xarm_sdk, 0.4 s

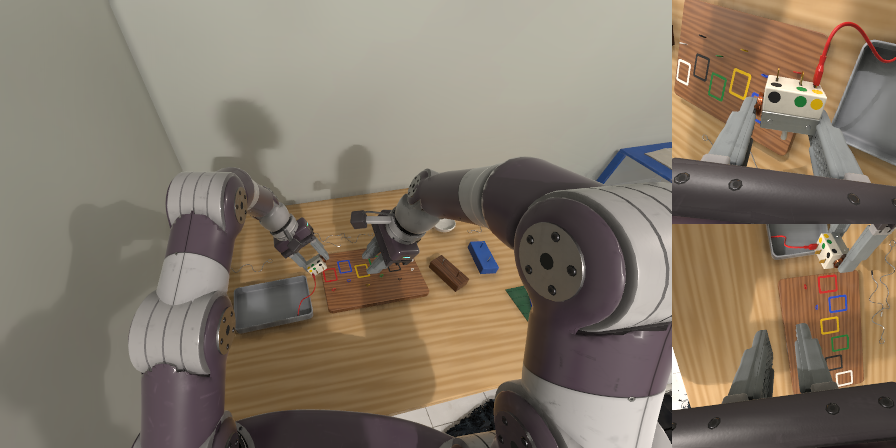R 416 -47 270, 11 34 -93, 93 28 22, 25. L 520 92 130, -4 -52 -85, -35 81 -47, 50. Base. Camera 24 6 776, 70 4 -71, 6 -100 0
right.set_servo_cartesian([415.6, -47.0, 270.2, 167.0, -16.5, 110.7])
right.set_gripper_position(222)
left.set_servo_cartesian([519.5, 92.2, 129.7, -150.9, -12.4, -163.3])
left.set_gripper_position(453)
base.move(0.0, 0.0, 0.0)

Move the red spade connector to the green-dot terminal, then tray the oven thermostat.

right.set_servo_cartesian([421.3, -37.3, 263.0, 168.7, -20.7, 103.0])
left.set_servo_cartesian([498.4, 73.0, 137.5, -153.6, -25.1, -143.7])
left.set_gripper_position(365)
base.move(0.2, -0.1, 0.0)
